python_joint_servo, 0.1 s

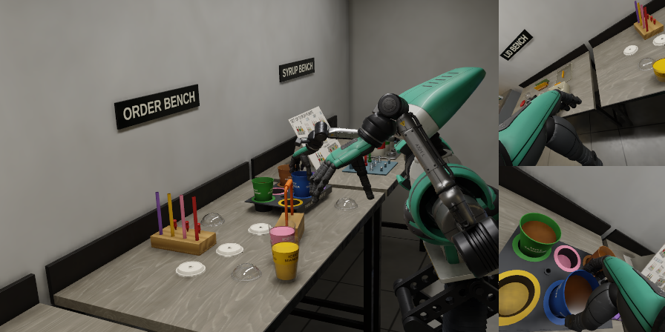R joints 98 97 -79 99 -117 72 -130, 478 -598 129, 0 -1 -100, 71 -71 1, 77, tips 15 1 124, 21 92 125, 4 94 125, -13 90 122, -28 88 109. L joints -43 87 115 118 101 -109 27, 342 385 367, 0 0 -100, -100 0 0, 96, tips 15 12 123, 21 -106 124, 4 -106 125, -13 -107 122, -28 -104 102. Torso joints 172. Base. Camera 378 1559 751, 14 -96 -26, -99 -13 -5
right.servo_j([1.716, 1.689, -1.386, 1.725, -2.044, 1.249, -2.266])
right.gripper.move(0.077)
right.move_thumb(0.015, 0.001, 0.124)
right.move_index(0.021, 0.092, 0.125)
right.move_middle(0.004, 0.094, 0.125)
right.move_ring(-0.013, 0.090, 0.122)
right.move_little(-0.028, 0.088, 0.109)
left.servo_j([-0.757, 1.519, 2.004, 2.060, 1.761, -1.905, 0.471])
left.gripper.move(0.096)
left.move_thumb(0.015, 0.012, 0.123)
left.move_index(0.021, -0.106, 0.124)
left.move_middle(0.004, -0.106, 0.125)
left.move_ring(-0.013, -0.107, 0.122)
left.move_little(-0.028, -0.104, 0.102)
torso.move(0.172)
base.move(0.000, 0.000, 0.000)

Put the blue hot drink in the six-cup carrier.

right.servo_j([1.701, 1.692, -1.398, 1.728, -2.050, 1.225, -2.252])
right.gripper.move(0.062)
right.move_thumb(0.015, 0.032, 0.122)
right.move_index(0.020, 0.074, 0.125)
right.move_middle(0.004, 0.084, 0.125)
right.move_ring(-0.012, 0.086, 0.122)
left.servo_j([-0.757, 1.517, 2.004, 2.060, 1.761, -1.904, 0.470])
